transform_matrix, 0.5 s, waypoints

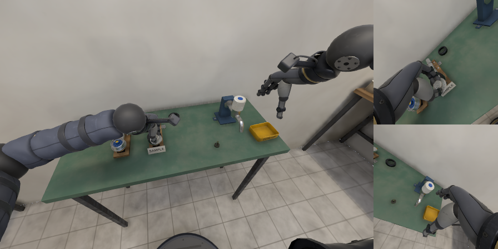R 467 -323 1104, 0 0 -100, 100 0 0, 96, tips 15 -12 123, 21 106 124, 4 106 125, -13 107 122, -28 104 102. L 490 68 962, 0 -1 -100, -100 8 0, 19, tips 15 -29 124, 23 -63 125, 6 -63 125, -10 -41 57, -21 -41 52. Base. Camera 130 -10 1388, 69 -8 -72, -12 -99 0
right matrix: 0.000 1.000 -0.001 0.467 1.000 0.000 0.001 -0.323 0.001 -0.001 -1.000 1.104; gripper: 0.096; thumb: 0.015 -0.012 0.123; index: 0.021 0.106 0.124; middle: 0.004 0.106 0.125; ring: -0.013 0.107 0.122; little: -0.028 0.104 0.102
left matrix: -0.083 -0.997 0.002 0.490 -0.996 0.083 -0.008 0.068 0.008 -0.003 -1.000 0.962; gripper: 0.019; thumb: 0.015 -0.029 0.124; index: 0.023 -0.063 0.125; middle: 0.006 -0.063 0.125; ring: -0.010 -0.041 0.057; little: -0.021 -0.041 0.052
base: 0.000 0.000 0.000

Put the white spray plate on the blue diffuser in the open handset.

right matrix: 0.000 1.000 0.000 0.467 1.000 0.000 0.000 -0.323 0.000 0.000 -1.000 1.104
left matrix: 0.122 -0.992 0.000 0.508 -0.992 -0.122 -0.002 0.190 0.002 0.000 -1.000 0.966; gripper: 0.004; thumb: 0.016 -0.040 0.122; index: 0.023 -0.057 0.124; middle: 0.006 -0.057 0.123; ring: -0.011 -0.042 0.056; little: -0.021 -0.041 0.051
